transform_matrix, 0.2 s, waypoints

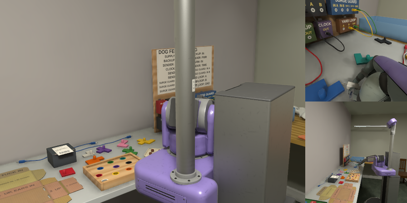R 321 -627 34, 55 9 -83, 12 -99 -3, 0, tips 16 40 121, 16 64 122, 7 33 76, -8 29 67, -17 31 59. Base. Camera -450 776 626, 63 -74 -22, -76 -64 -3
matrix: 0.825 0.115 0.553 0.321 0.081 -0.993 0.086 -0.627 0.559 -0.026 -0.829 0.034; gripper: 0.000; thumb: 0.016 0.040 0.121; index: 0.016 0.064 0.122; middle: 0.007 0.033 0.076; ring: -0.008 0.029 0.067; little: -0.017 0.031 0.059
base: 0.000 0.000 0.000

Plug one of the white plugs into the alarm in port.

matrix: 0.826 0.086 0.557 0.342 0.052 -0.996 0.076 -0.611 0.561 -0.034 -0.827 0.073; thumb: 0.017 0.045 0.120; index: 0.017 0.059 0.121; middle: 0.007 0.032 0.073; ring: -0.008 0.029 0.065; little: -0.016 0.031 0.060
